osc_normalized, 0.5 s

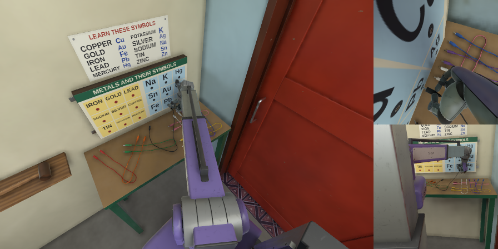R 680 -375 98, 49 64 -59, -8 -64 -77, 0, tips 18 37 105, 20 56 103, 7 33 70, -8 29 65, -17 31 57. Base. Camera 13 115 855, 48 -46 -74, -69 -72 0

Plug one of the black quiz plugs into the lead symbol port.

[-0.001, -0.001, 0.007, 0.000, 0.000, -0.005, 1.00, -0.002, 0.012, -0.006, 0.000, -0.010, -0.007, 0.000, 0.000, 0.000, 0.000, 0.000, 0.000, 0.000, 0.000, 0.000, 0.000, 0.000, 0.000]
